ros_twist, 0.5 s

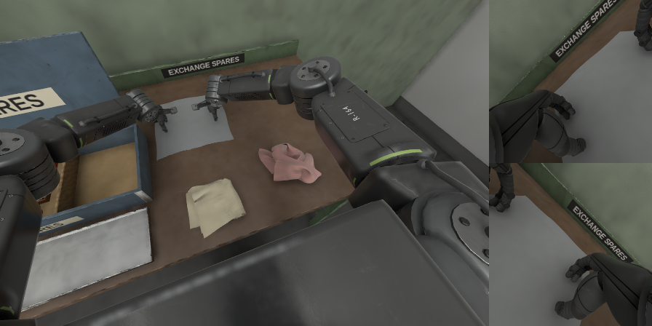R 687 -97 12, 0 0 -100, 100 1 0, 41, tips 12 12 104, 20 66 105, 5 66 105, -8 34 55, -18 33 50. L 693 97 13, 0 0 -100, -100 0 0, 41, tips 12 -13 104, 20 -66 105, 5 -66 105, -8 -34 55, -18 -33 50. Base. Head -20 58. Camera 118 -24 540, 50 -18 -85, -34 -94 0

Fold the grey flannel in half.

right_twist: {linear: {x: 0.001, y: 0.001, z: 0.003}, angular: {x: 0.00, y: 0.00, z: 0.00}}
right_gripper: {position: 0.030}
right_thumb: {thumb_x: 0.001, thumb_y: 0.012, thumb_z: 0.002}
right_index: {index_x: 0.000, index_y: -0.010, index_z: 0.000}
right_middle: {middle_x: -0.001, middle_y: -0.015, middle_z: -0.001}
right_ring: {ring_x: 0.000, ring_y: 0.000, ring_z: 0.000}
right_little: {little_x: 0.000, little_y: 0.000, little_z: 0.000}
left_twist: {linear: {x: -0.001, y: -0.001, z: -0.001}, angular: {x: 0.00, y: 0.00, z: 0.00}}
left_gripper: {position: 0.031}
left_thumb: {thumb_x: 0.000, thumb_y: -0.010, thumb_z: 0.000}
left_index: {index_x: -0.001, index_y: 0.010, index_z: 0.000}
left_middle: {middle_x: 0.001, middle_y: 0.011, middle_z: 0.001}
left_ring: {ring_x: 0.000, ring_y: 0.000, ring_z: 0.000}
left_little: {little_x: 0.000, little_y: 0.000, little_z: 0.000}
cmd_vel: {linear: {x: 0.000, y: 0.000}, angular: {z: 0.000}}
head: {pan: 0.00, tilt: 0.00}
